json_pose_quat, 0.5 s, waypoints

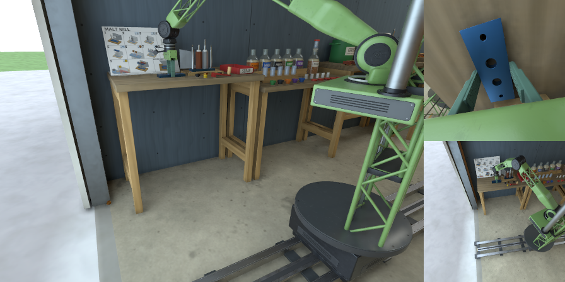R 996 282 807, 0 0 -100, 95 -32 0, 57. Base. Camera -192 1126 1018, 65 -65 -40, -70 -71 1
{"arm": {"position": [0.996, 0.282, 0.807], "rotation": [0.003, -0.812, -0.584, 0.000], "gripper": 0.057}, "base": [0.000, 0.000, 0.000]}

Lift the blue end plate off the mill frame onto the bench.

{"arm": {"rotation": [0.002, -0.812, -0.584, 0.000], "gripper": 0.071}}
